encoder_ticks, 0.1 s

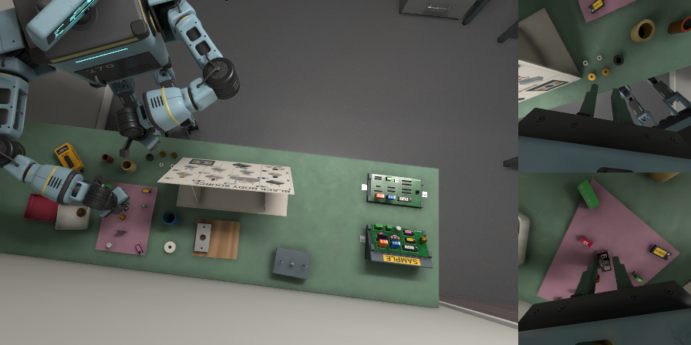R joints 105 26 -102 78 -91 75 -151, 556 -154 37, 0 0 -100, -40 92 0, 29. L joints 118 20 -98 111 -83 83 32, 396 36 159, 0 0 -100, -84 -54 -1, 25. Torso joints 465. Base. Camera 869 298 1302, -22 7 -97, 30 95 0
3239,2344,883,2938,1014,2906,334,29,3396,2280,935,3307,1098,2991,2414,25,465,0,0,2048

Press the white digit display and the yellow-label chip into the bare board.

3228,2341,880,2931,1007,2897,333,29,3396,2280,935,3307,1098,2991,2414,25,465,0,0,2048
